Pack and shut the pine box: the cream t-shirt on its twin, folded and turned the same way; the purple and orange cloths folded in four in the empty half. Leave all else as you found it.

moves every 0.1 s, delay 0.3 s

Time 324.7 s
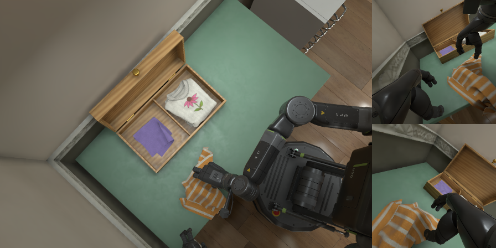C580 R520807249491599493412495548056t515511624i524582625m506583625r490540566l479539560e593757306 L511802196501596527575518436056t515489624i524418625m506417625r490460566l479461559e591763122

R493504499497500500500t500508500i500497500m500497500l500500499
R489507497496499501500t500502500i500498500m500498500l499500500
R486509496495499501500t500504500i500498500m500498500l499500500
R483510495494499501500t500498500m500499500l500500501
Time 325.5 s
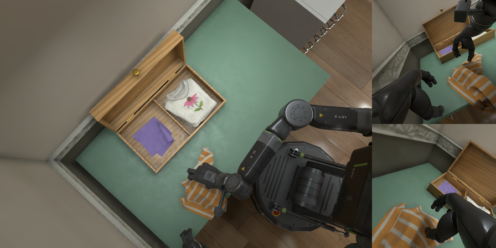C580 R513812247490598485412498547049t515516624i524579625m506580625r490540566l478539560e593762302 L511802196501596527575518436056t515489624i524418625m506417625r490460566l479461559e591763122

R486516496495500500500
R491518497496500499500
R494519499497500499500
R497519500
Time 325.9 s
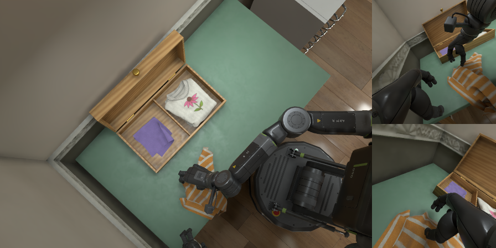C580 R505817244490597477411502545050t515515624i524579625m506580625r490540566l479539559e593767296 L511802196501596527575517436056t515489624i524418625m506417625r490460566l479461559e591763122

R500517500499500500500
R502512500
R501505501
hold
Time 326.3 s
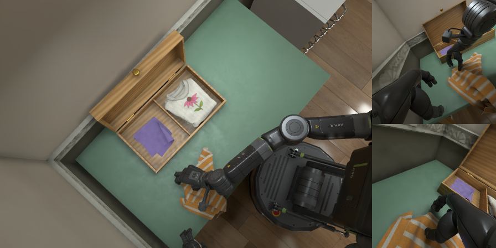C580 R503825243492596473411505545050t515515624i524579625m506580625r490540566l479539559e594771292 L511802196501596527575517436056t515489624i524418625m506417625r490460566l479461559e591763122

hold
hold
Rt500505500i500495500m500496500
R502500501
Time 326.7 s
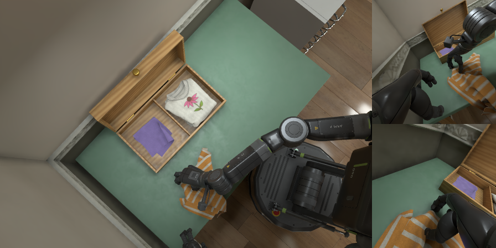C580 R503828243492596473411505545050t515514624i524579625m506579625r490540566l479539559e594772291 L511802196500596527575518436056t515489624i524418625m506417625r490460566l479461559e591763122

Ri500495500m500496500
Rt500504500i500495500m500496500
Rt500504500i500495500m500496500
Ri500495500m500496500
Rt500504500i500495500m500496500
